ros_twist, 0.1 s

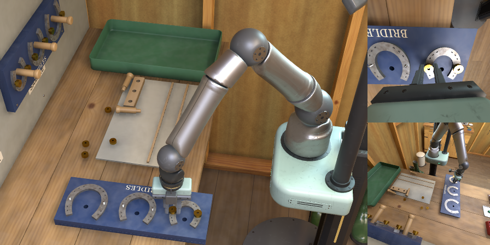R 420 335 53, 0 0 -100, -99 -14 0, 24. Base. Camera 193 1322 1373, 14 -71 -69, -98 -19 0

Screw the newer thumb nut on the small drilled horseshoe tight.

twist: {linear: {x: 0.000, y: 0.000, z: 0.000}, angular: {x: 0.02, y: -0.01, z: -2.10}}
gripper: {position: 0.000}
cmd_vel: {linear: {x: 0.000, y: 0.000}, angular: {z: 0.00}}
